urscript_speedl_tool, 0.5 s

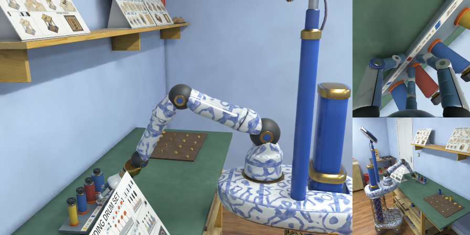R -334 744 1310, -68 74 -4, -73 -68 -4, 26, tips 0 -23 147, 17 10 146, -17 10 146. Base. Camera 772, -1 28 96, 100 3 0

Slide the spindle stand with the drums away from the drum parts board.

speedl(in_tool([0.003, 0.023, 0.023, 0.00, 0.00, 0.00]), a=5)
rq_move(237)
set_thumb([0.000, 0.003, -0.001])
set_index([0.000, 0.000, 0.000])
set_middle([0.000, 0.000, 0.000])
set_base([0.000, 0.000, 0.000])
